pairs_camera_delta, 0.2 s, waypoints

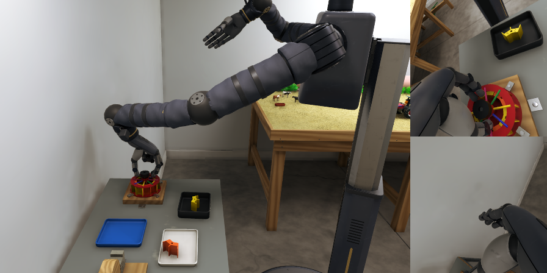R 26 -387 1265, -72 62 -30, -36 3 93, 96, tips 15 -12 123, 21 106 124, 4 106 125, -13 107 122, -28 104 102. L -204 123 1122, -14 93 33, -94 -2 -33, 39, tips 15 -20 124, 23 -74 125, 6 -74 125, -10 -40 65, -22 -39 57. Camera 1468, 2 -93 -37

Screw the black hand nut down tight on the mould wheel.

R: position x=+0 y=+0 z=-1 rotation rx=+0.1 ry=+0.1 rz=+0.1 | L: position x=+0 y=+0 z=+0 rotation rx=+0.4 ry=-26.5 rz=-10.6 grip=-1 thumb thumb_x=+0 thumb_y=+0 thumb_z=+0 index index_x=+0 index_y=+0 index_z=+0 middle middle_x=+0 middle_y=+0 middle_z=+0 ring ring_x=+0 ring_y=+0 ring_z=+0 little little_x=+1 little_y=+0 little_z=+1
